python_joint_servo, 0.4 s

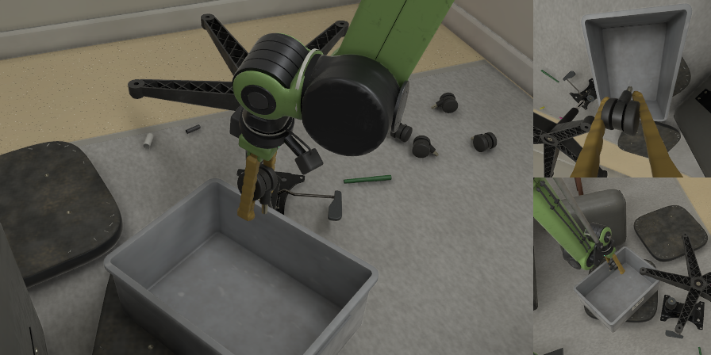R joints 50 67 163 -10 80 7, 481 -593 360, -3 -24 -97, 82 55 -16, 41. Torso joints 33. Camera 763 1 981, -34 -67 -66, -90 44 1
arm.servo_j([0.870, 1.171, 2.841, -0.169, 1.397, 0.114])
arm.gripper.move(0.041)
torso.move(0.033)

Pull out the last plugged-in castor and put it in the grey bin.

arm.servo_j([0.892, 1.340, 2.895, 0.006, 1.461, 0.069])
arm.gripper.move(0.033)
